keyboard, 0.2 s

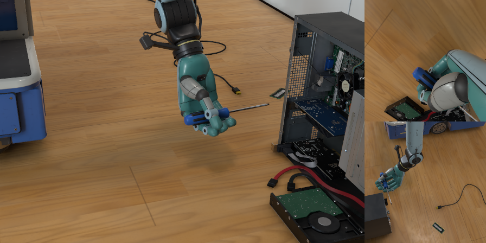R 80 483 887, 50 21 -84, -11 98 18, 0, tips 19 55 146, 26 65 149, 5 59 148, -15 56 144, -33 74 130. Camera 573, 1 47 88, 100 -3 0

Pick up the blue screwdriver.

> a13 f1 w9 i7 e1 j2
